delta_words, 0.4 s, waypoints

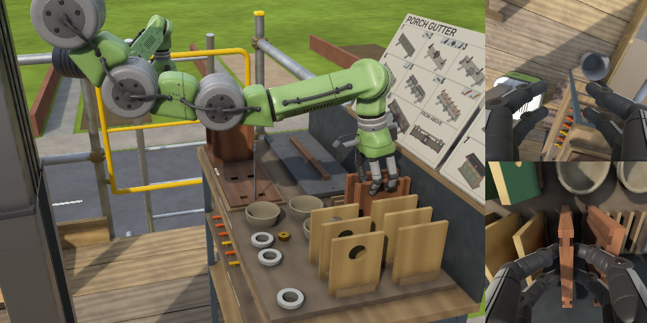R 291 530 976, 17 99 4, -24 0 97, 8, tips 18 -11 146, 18 13 146, -18 13 146, -18 -12 146. L -290 551 1700, 0 100 0, 85 0 53, 46, tips 18 31 146, 18 -31 147, -18 -31 147, -18 31 147. Base. Camera 685, -1 43 90, 100 2 0

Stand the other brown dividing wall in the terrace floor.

R left 10 up 70 tipaway 0 close 8t500522488i500468481m500468482r500529483 L right 0 tipaway 0t500500500i500500500m500500500r500500500 B500500500
